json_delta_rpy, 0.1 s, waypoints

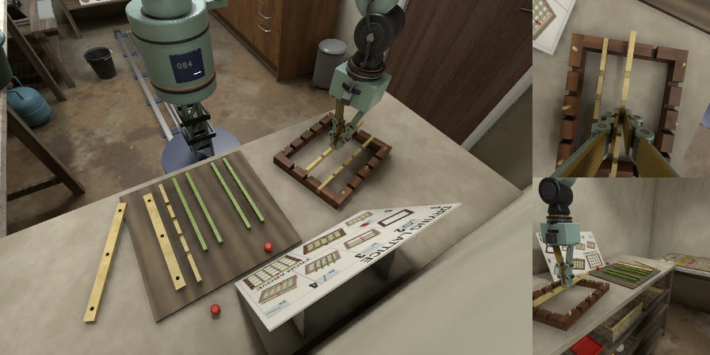R 732 281 85, 0 -2 -100, -96 -29 1, 9. Camera 1128 -228 680, -51 32 -80, 49 87 3

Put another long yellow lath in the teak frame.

{"arm": {"position": {"x": 0.3, "y": 0.8, "z": -11.0}, "rotation": {"roll": 1.4, "pitch": -0.1, "yaw": -0.2}, "grip": 0.00}}
